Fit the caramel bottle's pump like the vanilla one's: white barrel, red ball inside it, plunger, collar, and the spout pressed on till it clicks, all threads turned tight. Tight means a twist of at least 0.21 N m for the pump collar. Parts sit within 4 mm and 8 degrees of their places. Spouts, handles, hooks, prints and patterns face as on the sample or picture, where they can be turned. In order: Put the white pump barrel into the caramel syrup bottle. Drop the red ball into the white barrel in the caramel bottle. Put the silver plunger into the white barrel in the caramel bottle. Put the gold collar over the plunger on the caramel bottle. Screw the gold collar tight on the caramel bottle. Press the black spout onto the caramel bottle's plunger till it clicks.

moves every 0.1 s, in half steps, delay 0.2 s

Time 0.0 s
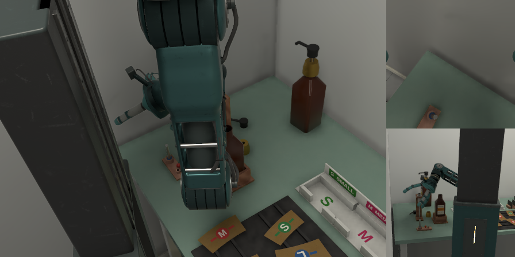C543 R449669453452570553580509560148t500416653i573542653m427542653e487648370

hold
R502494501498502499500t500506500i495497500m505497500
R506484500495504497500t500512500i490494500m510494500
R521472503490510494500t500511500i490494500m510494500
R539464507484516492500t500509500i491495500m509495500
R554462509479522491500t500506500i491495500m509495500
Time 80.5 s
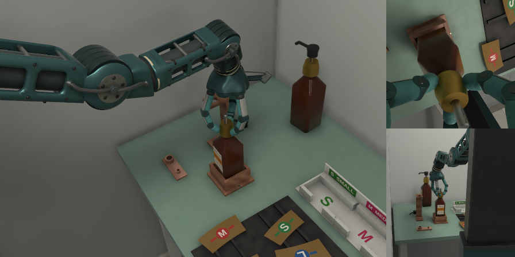C543 R498671433486596477451473417031t500475652i521512652m480512652e446600392

R500502500500520500500i478485487m521487488
Ri479485487m521487488
Ri479485487m521487488
Rt500514494i483488491m516490492
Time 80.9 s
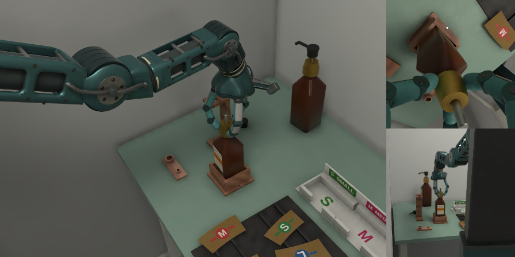C543 R499671433481596481433474431031t500475652i521512652m480512652e446600392

R500502500500496500500t500505498i494496498m506496498
R499502498500492500500t500499500i501500500m499500500
R499502498498488501500t500499500
R500502500498482501500t500498500i501501500m499501500
R498502501500466500500t500498500i501501500m499501500
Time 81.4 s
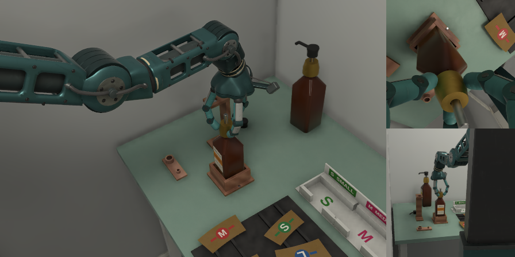C543 R498671432482596481435474429035t500474652i523513652m478512652e446600392

R498500501500450500500
R496500501500434500500
R497496503500426500500
R497498500501430502500t500501500
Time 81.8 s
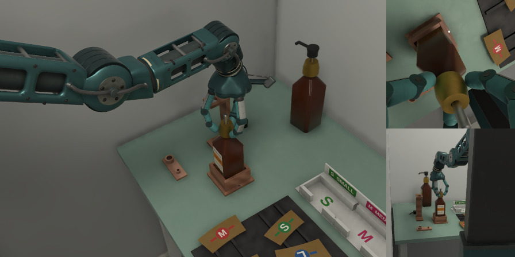C543 R498672433488596476457473414038t500472652i524514652m477513652e446600392

R498498501501440502500
R500500500500464500500m499500500
R500500500t500499500i501500500m499501500
Rt500499500
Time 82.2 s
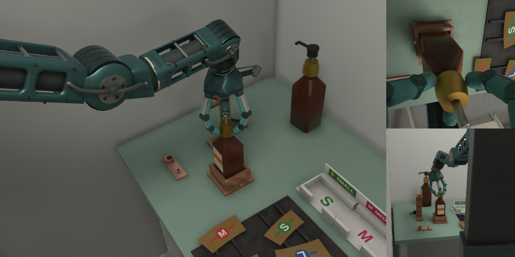C543 R498671433501596473502473404038t500473652i524514652m477513652e446599392

hold
Rt500502500i498499500m502499500
R500500500500504500500t500504500i496498500m504498500
R500500500500508500500
R500500500500512500500t500501500i500500501m501499500
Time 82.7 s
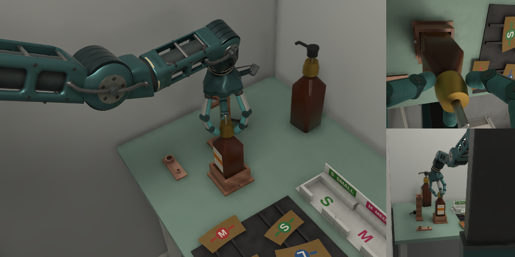C543 R498671433501596473503473404038t500473652i524514652m477513652e446600392

R500500500500518500500t500507497i489494495m511494495
R502502499500532500500t500516493i478488488m521488488
R503502500500548500500t500523489i471483482m528484482
R503502497500564500500
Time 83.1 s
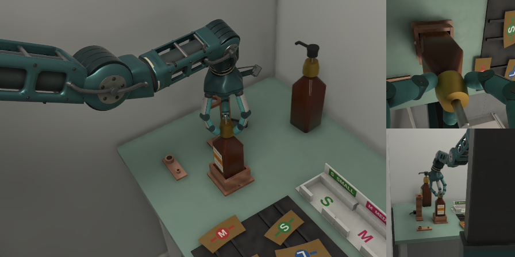C543 R498671433498596473492473404033t500475652i522513652m479512652e446600392

R503502497500574500500t500521490
R503502497500572500500
R502502499500560500500
R502502499500536500500
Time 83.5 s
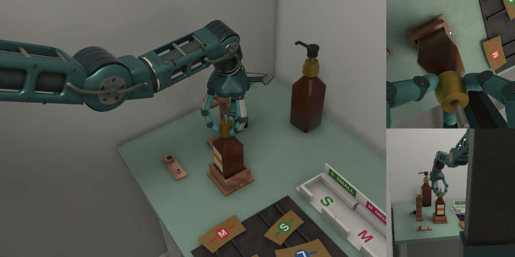C543 R498671433486596477450473418031t500476651i521512652m479512651e446600392

hold
hold
hold
R500502500500496500500t500510496i485492493m515492493
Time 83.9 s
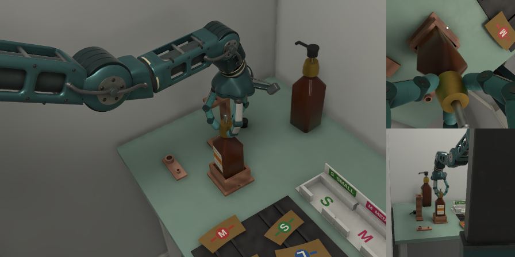C543 R499672433481596481433474430031t500477651i521512651m479512651e446600392

R500502500500492500500t500499500i499500500m501500500
R499502498498490501500i501500500m499500500
R499502498498486501500t500499500i501501500m499501500
R498502501500470500500t500499500i501501500m499501500
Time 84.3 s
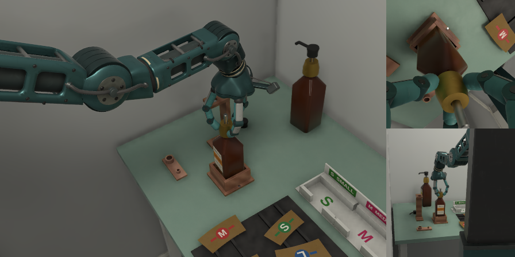C543 R499672433482596481436474428033t500476651i522513652m479512652e446600392

R498502501500452500500
R496500501500434500500
R496496501500424500500
R496496501500428500500
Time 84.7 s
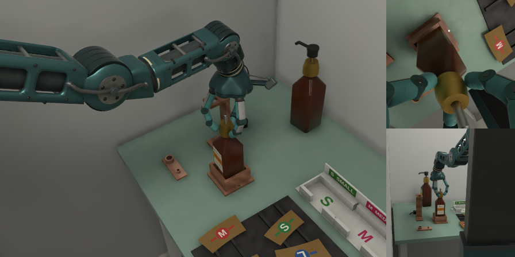C543 R498672433488596476457473414037t500473652i524514652m477513652e446600392

R498498501500442500500t500500499
R500500500501466502500
hold
R502498499500498500500
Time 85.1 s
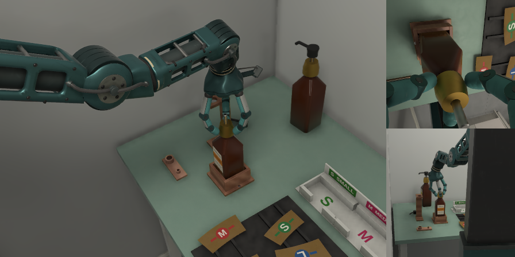C543 R498672433500596473501473404037t500473651i524514652m477513652e446599392

hold
hold
R500500500500504500500t500499502i498499501m501499501
R500500500500510500500t500501502i496498501m503498501
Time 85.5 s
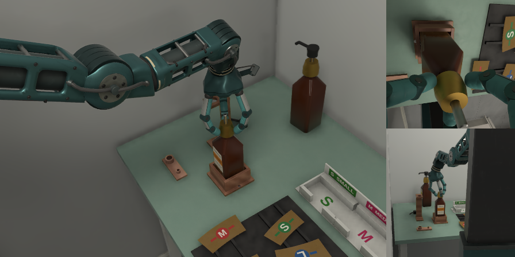C543 R498671433501596473503473404038t500473651i524514652m477513652e447599392

R500500500500512500500t500502501i496498500m504498500
R500500500500516500500t500505500i499500499m501500499
R501502502500532500500t500504498i493496497m507496497
R503502500500550500500t500514494i481489490m519489490
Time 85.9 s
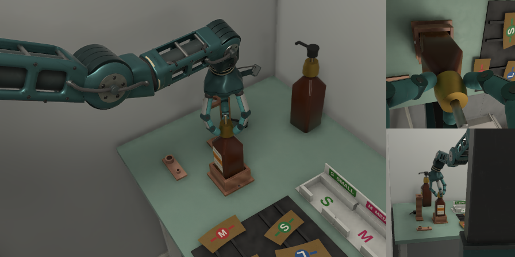C543 R498671433499596473498473404035t500473653i522513653m478513653e446599392

R503502497500566500500t500521489i469482481m529483482
R503502497500574500500t500524488i467481478m532482479
R502502499500572500500i468482479
R500504500499562498500i470483480
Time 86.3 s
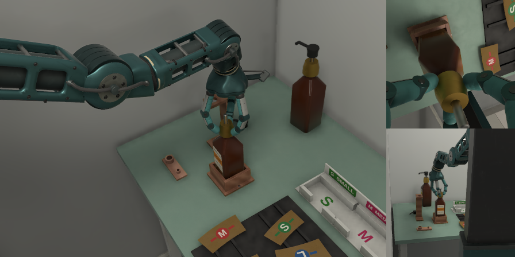C543 R499671432489596475461473412031t500476651i520511652m479512652e446599392

R500504500499538498500i469483480
hold
R497504500500506500500
hold
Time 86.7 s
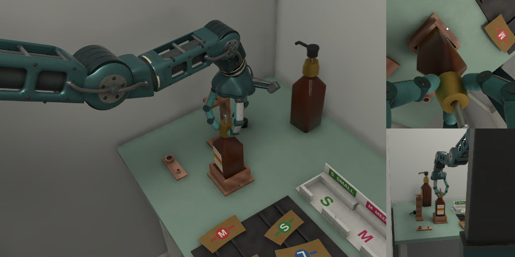C543 R499671433482596481434473429030t500477651i520512652m479512652e446599392

hold
R497502500t500516493i476487487m526486486
Rt500506498i491495497m509495497
Rt500499500i500500501m499500500
R496500498t500499500i501500500
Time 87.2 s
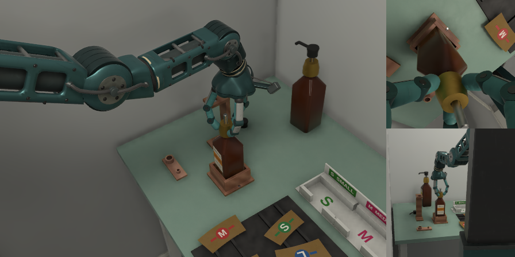C543 R499671433482596481434474429031t500477651i520512652m478512653e446600392

R496490498t500498499i501501499m499500499
R497474500t500498499i501501499m499501499
R500446500
R498426501502500499500t500499500
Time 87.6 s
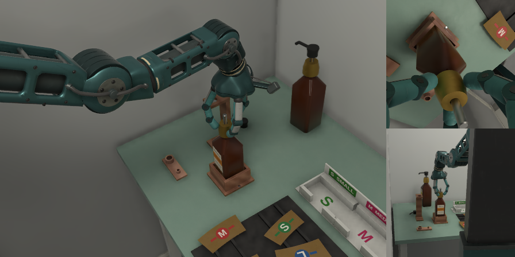C543 R499670432481596481433473431036t500474651i522513652m477513652e445601391

R493428504509494492500t500499501i502501500m498501500
R482444507518488484500t500498501i503501500
R471462515523482480500t500498501
R463474521525480481500t500498501
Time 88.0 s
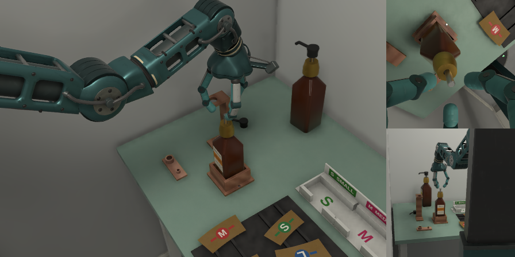C543 R498656433486598485434479428039t500473651i523514652m475514652e443604390

R458484525524478482500
R457492524521476482500
R457498527518474481500
R455502528518474481500
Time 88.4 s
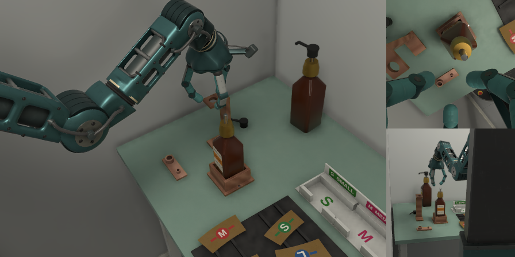C543 R490651438501600502444502417042t500471652i525515652m474515652e433616384

R451504529517474483500
R448510532517474483500
R451516532514474483500
R454522529512478484500
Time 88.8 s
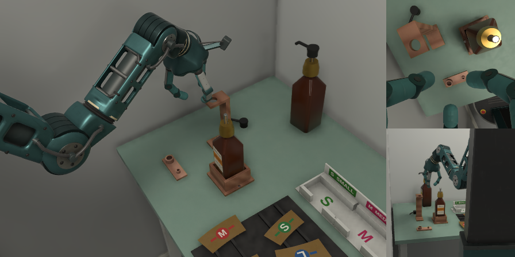C543 R481651444513598516462520410042t500471652i525515652m474515652e423624379

R467524520509484486500
R481522511506492492500
R493514504503496497500
hold
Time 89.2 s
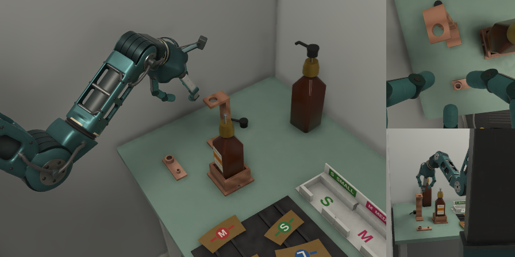C543 R473656450521594526478530407042t500471652i525515652m474515652e414629374

R502500499500500500500
R500500500
hold
hold
hold
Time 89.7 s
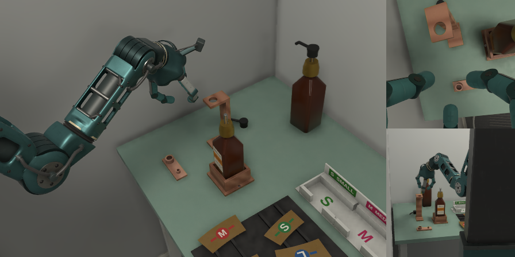C543 R472657450522594527479531407042t500471652i525515652m474515652e413629373

B503500499
B511500496
B523500492
B536500488
